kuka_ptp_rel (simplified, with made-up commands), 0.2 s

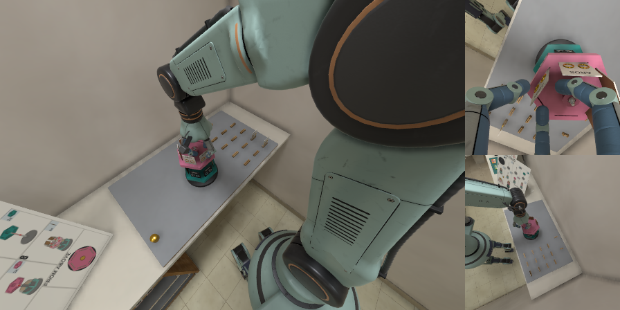R joints -18 4 108 -4 62 -2, 380 113 1071, -3 -3 -100, 93 36 -4, 36, tips 0 -26 146, 23 13 146, -22 13 147. Torso joints 259. Base. Camera 39 176 1498, 52 -27 -81, -46 -89 0

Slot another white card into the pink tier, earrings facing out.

PTP_REL {A1 1.85, A2 -0.36, A3 -1.57, A4 0.32, A5 1.83, A6 -2.09}
GRIP(36.1)
